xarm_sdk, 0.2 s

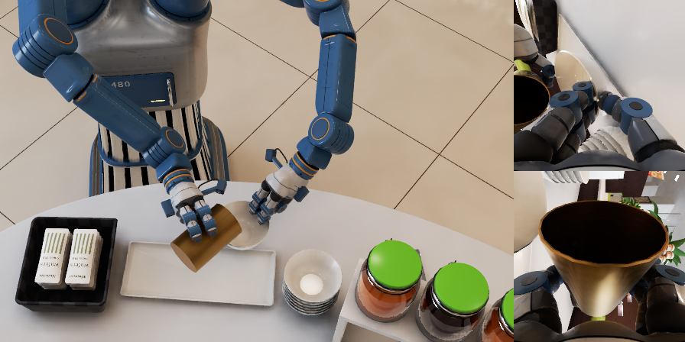R 700 133 163, 95 31 -11, 12 -1 99, 66, tips 0 -45 115, 15 44 117, -15 43 117. L 612 267 100, 34 -64 -69, -35 60 -72, 0, tips 0 8 114, 15 -10 120, -15 -10 120. Camera 1421 135 1436, -56 8 -82, 11 99 2
right.set_servo_cartesian([700.2, 133.2, 163.1, 96.2, -2.5, 107.8])
right.set_gripper_position(489)
right.move_thumb(0.0, -45.1, 115.4)
right.move_index(15.2, 43.8, 117.3)
right.move_middle(-15.4, 43.0, 117.4)
left.set_servo_cartesian([612.3, 267.4, 99.6, -133.7, -0.9, -150.7])
left.set_gripper_position(0)
left.move_thumb(0.0, 8.4, 113.9)
left.move_index(14.6, -9.8, 119.7)
left.move_middle(-14.7, -9.8, 119.6)

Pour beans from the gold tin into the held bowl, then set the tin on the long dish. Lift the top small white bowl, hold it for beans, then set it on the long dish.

right.set_servo_cartesian([693.8, 140.5, 164.5, 94.8, 0.7, 107.8])
right.set_gripper_position(378)
right.move_thumb(0.0, -20.1, 107.8)
right.move_index(15.3, 21.7, 112.4)
right.move_middle(-15.3, 19.9, 111.4)
left.set_servo_cartesian([612.3, 267.4, 100.0, -133.6, -0.9, -150.6])
left.move_thumb(0.0, -8.4, 100.7)
left.move_index(19.5, 12.1, 103.7)
left.move_middle(-18.7, 12.2, 103.6)
